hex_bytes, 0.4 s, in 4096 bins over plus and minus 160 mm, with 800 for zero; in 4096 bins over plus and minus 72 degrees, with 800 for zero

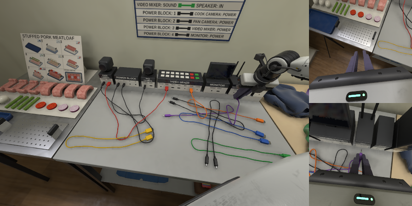R 440 430 483, 5 92 38, 99 0 -13, 11. L -475 338 141, -18 87 47, 93 0 36, 20. Base. Head -22 45. Camera 504, 0 71 71, 100 0 0

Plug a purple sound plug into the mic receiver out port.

89380485F800800800FFF800800800800800800D8C800800800800800
